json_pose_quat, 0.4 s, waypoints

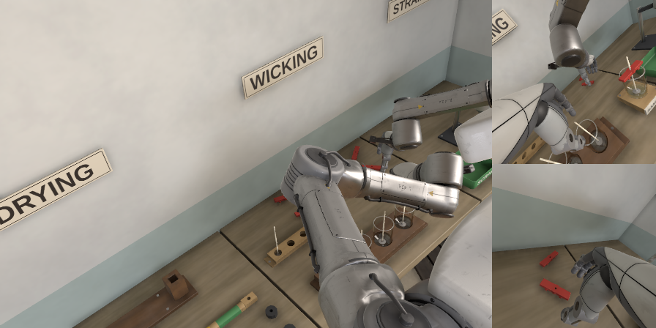R 648 -473 46, 19 10 -98, 62 -78 4, 69, tips 12 8 134, 25 93 135, 7 94 135, -11 94 131. L 443 -313 136, 8 -3 -100, -96 25 -9, 26, tips 14 -21 134, 16 -80 136, 7 -47 80, -11 -43 71. Base. Camera -53 475 1040, 66 -40 -64, -61 -78 -14
{"right": {"position": [0.648, -0.473, 0.046], "rotation": [0.018, -0.938, -0.330, -0.105], "gripper": 0.069, "thumb": [0.012, 0.008, 0.134], "index": [0.025, 0.093, 0.135], "middle": [0.007, 0.094, 0.135], "ring": [-0.011, 0.094, 0.131]}, "left": {"position": [0.443, -0.313, 0.136], "rotation": [0.026, -0.611, 0.791, -0.036], "gripper": 0.026, "thumb": [0.014, -0.021, 0.134], "index": [0.016, -0.080, 0.136], "middle": [0.007, -0.047, 0.080], "ring": [-0.011, -0.043, 0.071]}, "base": [0.000, 0.000, 0.000]}

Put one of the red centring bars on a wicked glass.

{"right": {"position": [0.648, -0.473, 0.047], "rotation": [0.018, -0.938, -0.331, -0.106], "gripper": 0.070, "middle": [0.007, 0.093, 0.135], "ring": [-0.011, 0.095, 0.131]}, "left": {"position": [0.470, -0.295, 0.186], "rotation": [0.025, -0.611, 0.791, -0.035], "gripper": 0.027, "thumb": [0.013, -0.021, 0.134]}}
